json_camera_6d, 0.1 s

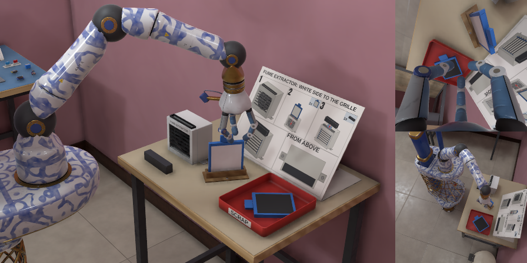R 113 11 1604, 9 85 52, 76 -40 52, 32, tips 0 -24 147, 20 12 147, -21 12 146. Base. Camera 1736, 0 -88 -47
{"arm": {"position": [0.113, 0.011, 1.604], "rotation": [-0.650, -0.346, 0.677, 0.755, -0.396, 0.522], "gripper": 0.032, "thumb": [0.000, -0.024, 0.147], "index": [0.020, 0.012, 0.147], "middle": [-0.021, 0.012, 0.146]}, "base": [0.000, 0.000, 0.000]}

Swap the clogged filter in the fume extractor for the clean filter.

{"arm": {"position": [0.106, -0.006, 1.628], "rotation": [-0.824, -0.256, 0.505, 0.563, -0.456, 0.689], "gripper": 0.032, "thumb": [0.000, -0.024, 0.147], "index": [0.021, 0.012, 0.147], "middle": [-0.021, 0.012, 0.147]}, "base": [0.000, 0.000, 0.000]}
